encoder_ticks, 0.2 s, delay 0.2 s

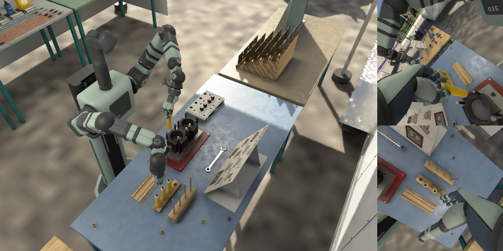R joints 130 7 22 63 63 -77 -33, 497 -196 282, -76 25 -60, 59 -14 -80, 81, tips 13 -11 103, 17 89 104, 3 89 105, -10 90 102. L joints 161 39 39 122 15 -41 -69, 375 86 343, 0 -2 -100, -12 99 -2, 15, tips 12 -25 104, 20 -52 105, 4 -53 105, -8 -36 46. Torso joints 722. Base. Camera 1061 -746 1428, -38 56 -74, 84 55 -1
3529,2132,2296,2761,2762,1172,1672,81,13,-11,103,17,89,104,3,89,105,-10,90,102,3881,2495,2489,3438,2215,1579,1263,15,12,-25,104,20,-52,105,4,-53,105,-8,-36,46,722,0,0,2048

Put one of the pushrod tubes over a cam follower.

3528,2129,2291,2757,2760,1168,1671,81,13,-10,104,17,89,104,3,89,106,-10,89,102,3859,2662,2540,3497,2402,1465,997,0,13,-42,98,19,-45,103,4,-43,101,-8,-36,47,721,0,0,2048
